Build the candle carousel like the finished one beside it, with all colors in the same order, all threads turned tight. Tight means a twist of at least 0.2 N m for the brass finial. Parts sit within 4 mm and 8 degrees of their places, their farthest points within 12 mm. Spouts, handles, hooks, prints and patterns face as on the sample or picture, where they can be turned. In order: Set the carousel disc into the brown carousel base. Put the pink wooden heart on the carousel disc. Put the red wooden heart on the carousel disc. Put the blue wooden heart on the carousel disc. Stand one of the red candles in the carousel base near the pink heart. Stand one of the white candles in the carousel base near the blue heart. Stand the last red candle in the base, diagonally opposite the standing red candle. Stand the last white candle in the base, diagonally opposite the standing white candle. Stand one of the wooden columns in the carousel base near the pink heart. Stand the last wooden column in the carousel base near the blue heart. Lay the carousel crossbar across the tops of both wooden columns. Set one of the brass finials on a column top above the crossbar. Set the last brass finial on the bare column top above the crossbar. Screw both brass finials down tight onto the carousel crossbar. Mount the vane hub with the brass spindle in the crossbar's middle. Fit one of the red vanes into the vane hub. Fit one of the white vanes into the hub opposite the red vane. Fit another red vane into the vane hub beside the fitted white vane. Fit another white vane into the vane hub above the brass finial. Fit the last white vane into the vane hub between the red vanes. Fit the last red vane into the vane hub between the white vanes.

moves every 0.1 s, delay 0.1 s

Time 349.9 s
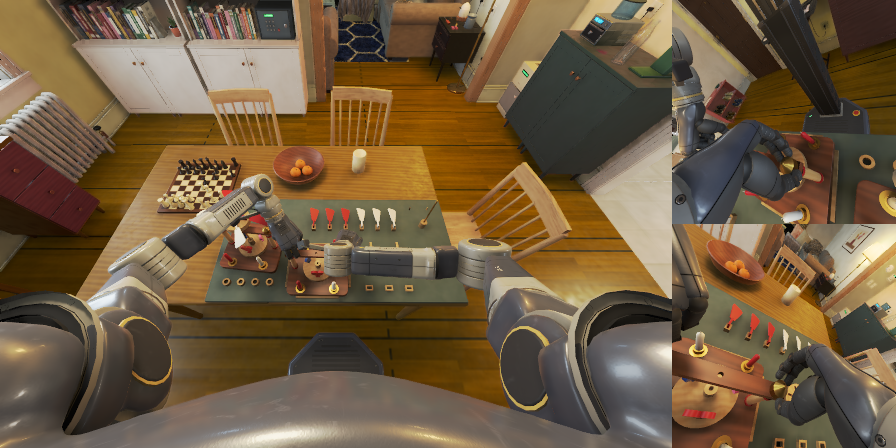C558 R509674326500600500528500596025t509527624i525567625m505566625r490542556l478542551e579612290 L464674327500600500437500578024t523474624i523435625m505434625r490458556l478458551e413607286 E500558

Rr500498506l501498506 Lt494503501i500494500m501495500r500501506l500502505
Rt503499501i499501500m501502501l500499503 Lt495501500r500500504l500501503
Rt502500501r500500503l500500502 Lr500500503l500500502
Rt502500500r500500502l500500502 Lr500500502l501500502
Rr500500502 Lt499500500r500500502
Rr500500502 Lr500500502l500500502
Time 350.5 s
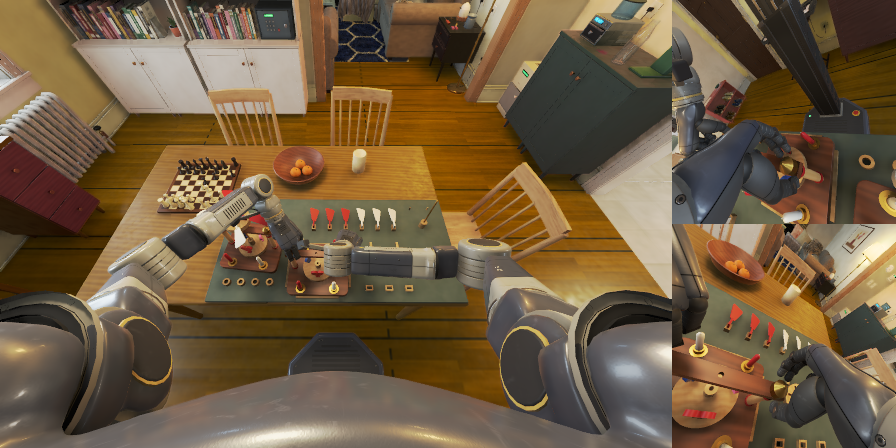C558 R509674326500600500528500596036t515521624i524572625m506573626r490540563l478539557e579612290 L464674327500600500437500578036t516479624i523427625m506428625r490460564l479461557e413607286 E500558

R500498499r500500502l501500502 L501497499r500500502l500500502
R500494499r500500502 L501493499
R500488499 L500488499l500500501
R501484499 L500485498e495493503
R501482499 L500483498
R501486499 L501486499
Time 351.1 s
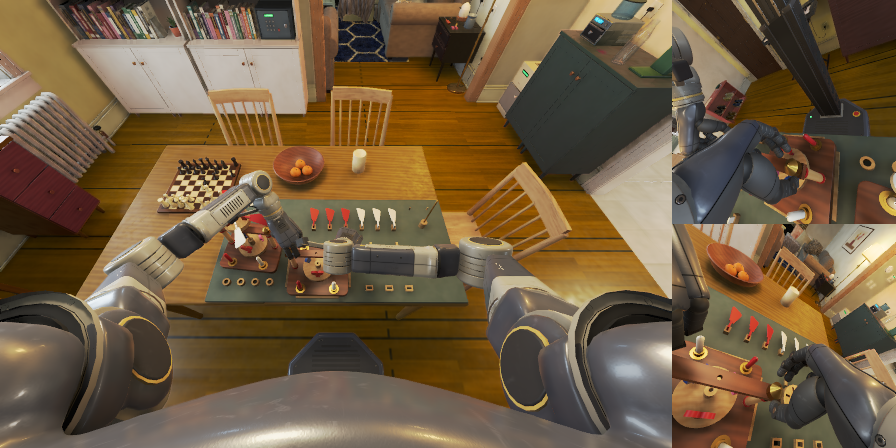C558 R509670326500600500528500596037t515521624i524572625m506573626r490540566l479539559e579612291 L464670327500600500437500578036t515479624i523427625m506428625r490460566l478461559e411606287 E500558

R500493499 L501492499
hold
L500500499
hold
R501501499500496500500t500502500i500499500m500498499 L501502499t500499500i500501500m500501500
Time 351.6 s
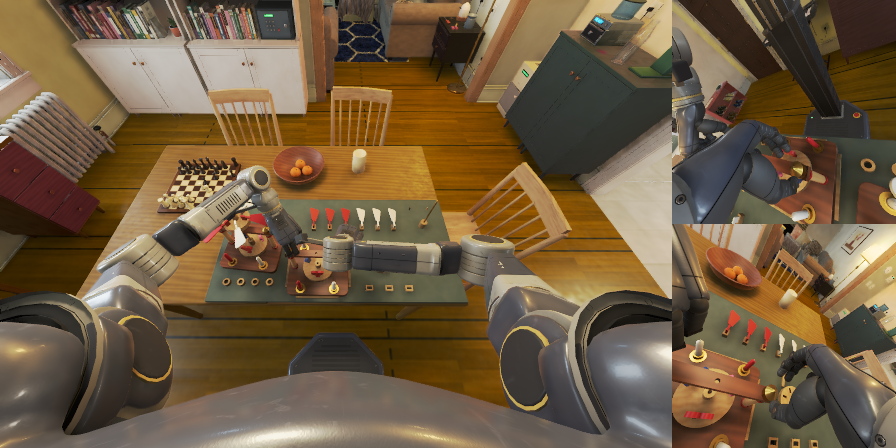C558 R509666326500600500528500596037t515521624i524572625m506573626r490540566l479539559e579611292 L464666327500600500437500578036t515479624i523427625m506428625r490460566l478461559e410605287 E500558

R501503499500490500500t501506499i500497499m500496498r500500498l500500499e510493502 L501507499
R501505499500486500500t500501500i500499500m500499500r500501500l500499500 L501510499
R501506499500484500500r500500501 L501510499
R501505499499483500500r500500501l500500501 L500509499
R500504499500483500500e514487503 L500509499
